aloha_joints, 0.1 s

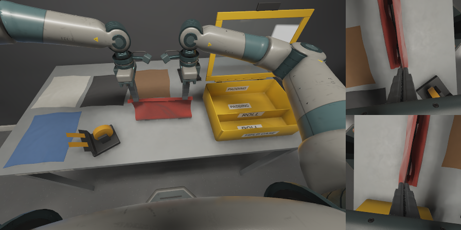R joints 83 30 -79 108 -91 100 -10, 548 -105 1006, -6 1 -100, 100 -3 -6, 2. L joints 107 29 -113 107 -76 73 -19, 559 119 1005, -6 0 -100, -100 3 6, 2. Torso joints 744. Base. Head -6 54. Camera 129 -7 1459, 58 -6 -82, -10 -100 0
[1.874, 0.503, -1.971, 1.870, -1.328, 1.273, -0.334, 0.01, 1.440, 0.519, -1.373, 1.893, -1.582, 1.738, -0.177, 0.01, 0.744, 0.000, 0.000, 0.000, -0.099, 0.949]

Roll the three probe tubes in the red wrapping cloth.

[1.830, 0.451, -1.965, 1.674, -1.283, 1.310, -0.479, 0.00, 1.441, 0.480, -1.381, 1.714, -1.598, 1.734, -0.315, 0.03, 0.744, 0.000, 0.000, 0.000, -0.099, 0.949]
